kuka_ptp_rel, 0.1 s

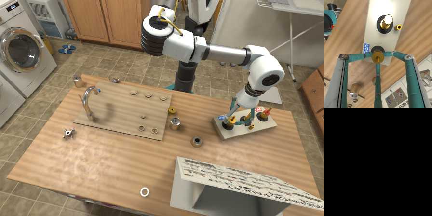R joints 78 51 -89 106 79 -83 91, 571 -250 79, 1 1 -100, 82 -58 0, 32, tips 0 -24 198, 21 12 199, -16 10 198. Torso joints 427. Base. Camera 699 -757 698, -47 36 -81, 55 83 5

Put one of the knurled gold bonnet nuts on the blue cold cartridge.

PTP_REL {A1 -0.62, A2 -0.14, A3 0.55, A4 0.11, A5 -0.51, A6 -0.32, A7 11.79}
GRIP(17.3)
